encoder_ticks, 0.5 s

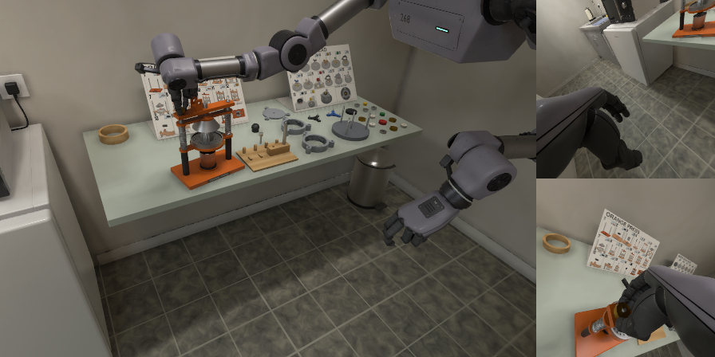R joints 51 -5 38 -37 -104 112, 611 -327 1044, 0 0 -100, -38 -93 0, 19, tips 12 28 124, 22 63 125, 5 61 125, -12 43 56, -28 40 51. L joints -48 12 139 15 -60 5, 199 256 947, -14 -15 -98, -99 10 12, 59, tips 15 -9 124, 24 -84 125, 5 -84 126, -11 -40 66, -27 -37 60. Torso joints 690. Base. Camera 713 649 1479, -31 -75 -58, -94 35 6
2630,1994,2477,1624,860,3320,19,12,28,124,22,63,125,5,61,125,-12,43,56,-28,40,51,1501,2182,3630,2218,1367,2104,59,15,-9,124,24,-84,125,5,-84,126,-11,-40,66,-27,-37,60,690,0,0,2048

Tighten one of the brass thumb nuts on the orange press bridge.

2569,1989,2587,1589,903,3177,22,12,27,124,22,64,125,5,62,125,-12,43,55,-27,39,52,1499,2183,3631,2218,1368,2104,59,15,-10,124,24,-84,125,5,-84,126,-12,-41,65,-27,-37,59,690,0,0,2048
